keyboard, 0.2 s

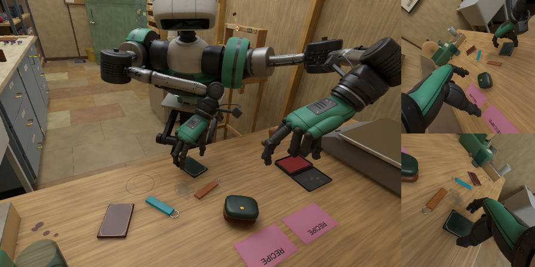R -7 425 539, -1 100 -1, -70 -1 -71, 78, tips 15 0 125, 24 93 125, 6 93 126, -10 40 66, -21 39 60. L 206 263 357, 0 100 0, 99 0 15, 96, tips 15 9 124, 24 -102 126, 6 -103 126, -10 -40 66, -22 -39 59. Camera 462, 3 52 85, 100 -5 0

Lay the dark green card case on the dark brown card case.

R> f13
